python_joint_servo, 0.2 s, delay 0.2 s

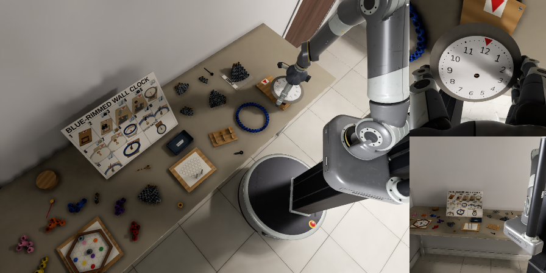R joints 43 37 -18 126 21 22 22, 263 -369 71, -3 -3 -100, -36 -93 4, 152, tips 0 -107 167, 30 95 176, 0 100 172, -30 95 176. Torso joints 833. Base. Camera 601 480 1049, 3 -43 -90, -97 -21 8
arm.servo_j([0.756, 0.651, -0.314, 2.203, 0.368, 0.385, 0.390])
arm.gripper.move(0.152)
arm.move_thumb(0.000, -0.107, 0.167)
arm.move_index(0.030, 0.095, 0.176)
arm.move_middle(0.000, 0.100, 0.172)
arm.move_ring(-0.030, 0.095, 0.176)
torso.move(0.833)
base.move(0.000, 0.000, 0.000)

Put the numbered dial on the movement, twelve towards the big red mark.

arm.servo_j([0.801, 0.712, -0.263, 2.189, 0.415, 0.318, 0.379])
arm.move_thumb(0.000, -0.101, 0.171)
arm.move_index(0.030, 0.092, 0.177)
arm.move_middle(0.000, 0.097, 0.174)
arm.move_ring(-0.030, 0.090, 0.178)
